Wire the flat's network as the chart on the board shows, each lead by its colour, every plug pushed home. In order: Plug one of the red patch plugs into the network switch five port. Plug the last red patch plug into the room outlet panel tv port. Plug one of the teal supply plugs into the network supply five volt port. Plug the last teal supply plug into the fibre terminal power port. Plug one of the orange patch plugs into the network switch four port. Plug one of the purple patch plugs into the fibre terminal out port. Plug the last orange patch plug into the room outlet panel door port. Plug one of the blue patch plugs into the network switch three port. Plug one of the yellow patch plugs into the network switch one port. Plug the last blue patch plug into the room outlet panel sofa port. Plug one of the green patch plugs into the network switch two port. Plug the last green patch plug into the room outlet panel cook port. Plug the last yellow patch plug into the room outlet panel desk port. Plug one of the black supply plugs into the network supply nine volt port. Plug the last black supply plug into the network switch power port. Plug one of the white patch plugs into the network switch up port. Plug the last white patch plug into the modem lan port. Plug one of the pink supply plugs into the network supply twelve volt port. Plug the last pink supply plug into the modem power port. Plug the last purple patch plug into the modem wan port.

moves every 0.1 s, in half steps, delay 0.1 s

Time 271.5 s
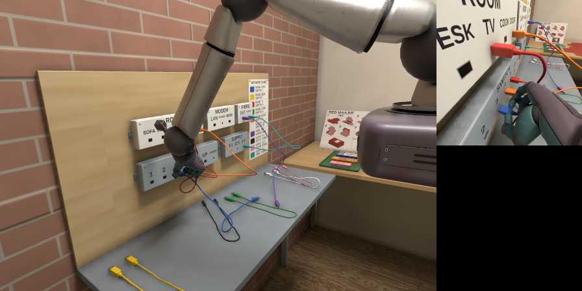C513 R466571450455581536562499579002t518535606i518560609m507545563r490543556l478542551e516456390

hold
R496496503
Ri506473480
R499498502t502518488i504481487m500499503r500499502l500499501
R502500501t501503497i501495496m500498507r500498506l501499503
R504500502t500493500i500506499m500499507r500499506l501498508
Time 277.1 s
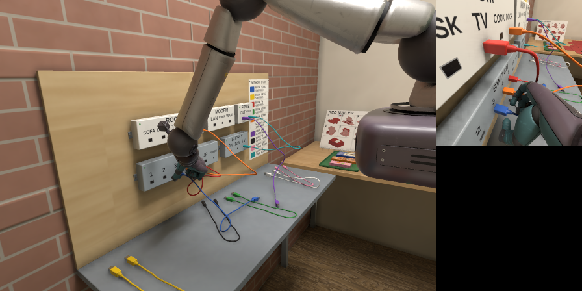C513 R468572449454581536562501579016t517525607i517569608m506543574r490540565l479539559e516454389

R513446428t500501499
R485454404
R460470387500498500500m500500499
R441488375
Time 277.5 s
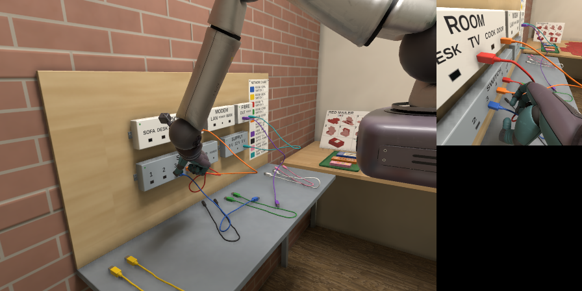C513 R469565438453581536562501579014t517526606i517567608m506543575r490540566l479539559e518447382

R433498369500496500500
R432510366
R433518369500496500500e469542436
R436538373500496500500
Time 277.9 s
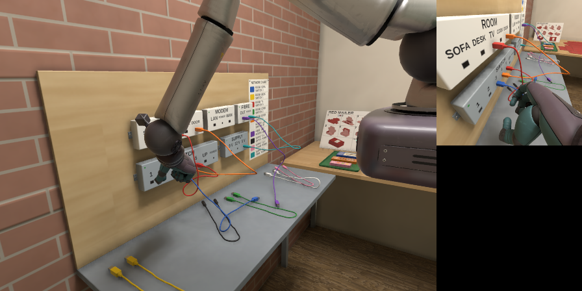C513 R459564418453581535560501580013t517527606i517567608m506543574r490540566l479539559e514451374

R437556382500496500500
R445584399500496500500
R451604423500496500500
R463616444
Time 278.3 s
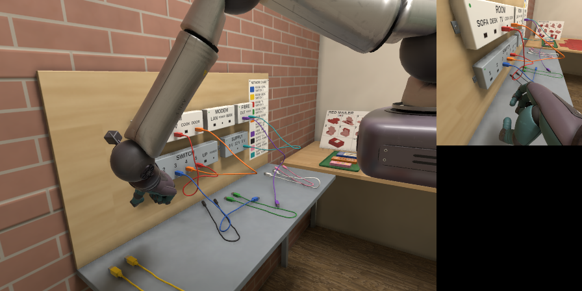C513 R449572402453581534559500581013t517527606i517567608m506543574r490540566l479539559e509460367

R470616461499496502500
R479608474
R486596484
R490580493
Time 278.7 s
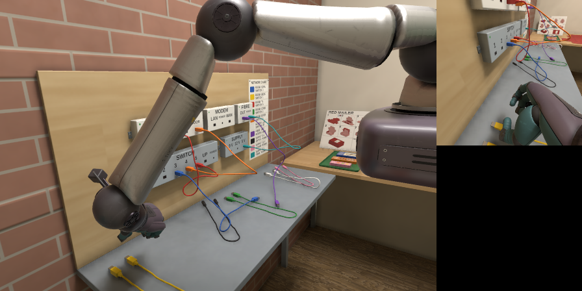C513 R443592394452581534558500582013t517527606i517567608m506543574r490540566l479539559e505483362

R493562496
R498540499
hold
hold
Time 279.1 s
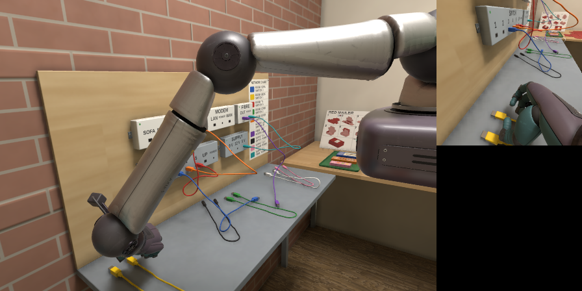C513 R442602393452581533557500582013t517527606i517567608m506543574r490540566l479539559e505492362

hold
hold
R496514513
R489528526502498501500
